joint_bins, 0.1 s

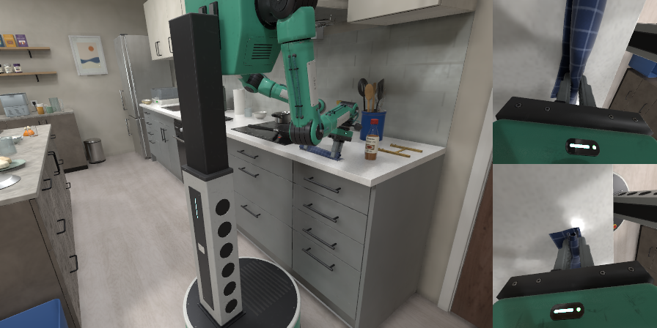R joints 6 2 -10 91 9 -112 110, 441 -194 20, -29 4 -95, -94 15 30, 15. L joints 52 8 -92 70 70 -81 -35, 471 -17 18, -30 5 -95, -94 16 30, 14. Torso joints 946. Base. Camera -603 -831 414, 59 73 -34, 76 -65 -5

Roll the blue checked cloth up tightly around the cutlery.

130 128 129 125 129 127 128 83 129 126 129 123 131 126 124 84 128 128 128 128
